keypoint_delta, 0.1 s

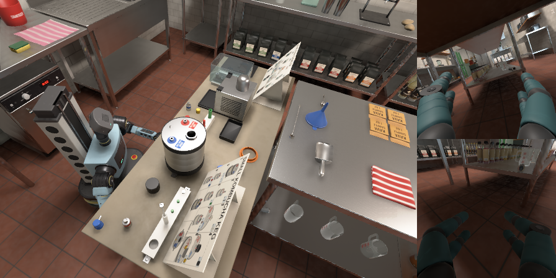R -75 1420 645, 90 35 25, 27 0 -96, 59, tips 19 -38 131, 19 38 131, -19 38 131, -19 -38 131. L -122 1303 1008, 89 -25 -38, -28 35 -89, 112, tips 19 66 131, 19 -66 131, -19 -66 131, -19 66 131. Base. Camera 1682, 5 78 63, 100 -7 0

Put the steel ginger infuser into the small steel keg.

R500500500499500504501500495t500500500i500500500m500500500r500500500 L500500500t500500500i500500500m500500500r500500500 B560513524
